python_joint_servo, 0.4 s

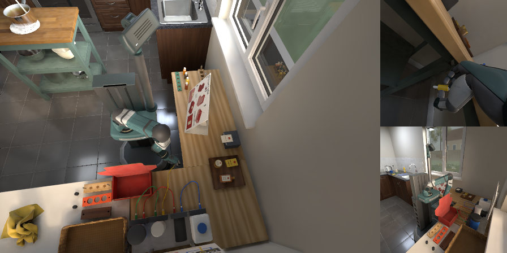R joints -50 61 138 -65 -19, 306 293 676, 28 2 -96, 42 90 14, 10, tips 17 28 106, 18 63 107, 6 44 74. Torso joints 596. Base. Camera 640 282 2037, -43 12 -89, 15 99 6
arm.servo_j([-0.864, 1.061, 2.403, -1.137, -0.339])
arm.gripper.move(0.010)
arm.move_thumb(0.017, 0.028, 0.106)
arm.move_index(0.018, 0.063, 0.107)
arm.move_middle(0.006, 0.044, 0.074)
torso.move(0.596)
base.move(0.000, 0.000, 0.000)

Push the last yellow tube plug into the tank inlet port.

arm.gripper.move(0.001)
arm.move_thumb(0.017, 0.033, 0.106)
arm.move_index(0.018, 0.055, 0.108)
arm.move_middle(0.006, 0.044, 0.075)
